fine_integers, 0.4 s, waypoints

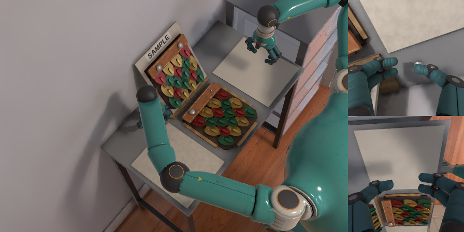R 431 -288 120, 1 0 -100, -99 11 -1, 44, tips 0 -31 129, 12 30 131, -12 30 130. L 651 120 49, 5 -6 -100, 49 87 -3, 28, tips 0 23 129, 12 -22 131, -12 -23 131. Base. Camera 72 649 1546, 32 -35 -88, -84 -54 -9
43123,-28809,12037,-20957,23337,-131,4398,0,-3119,12923,1152,3002,13057,-1152,2976,13046,65109,11977,4872,7846,29733,-763,2837,0,2305,12894,1151,-2234,13120,-1151,-2250,13109,0,0,0

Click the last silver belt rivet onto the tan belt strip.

43099,-28801,12051,-20950,23323,-129,4347,0,-3058,12940,1151,3033,13059,-1152,3011,13047,67739,12851,3496,7871,29712,-336,2881,0,2383,12891,1151,-2306,13099,-1152,-2324,13094,0,0,1
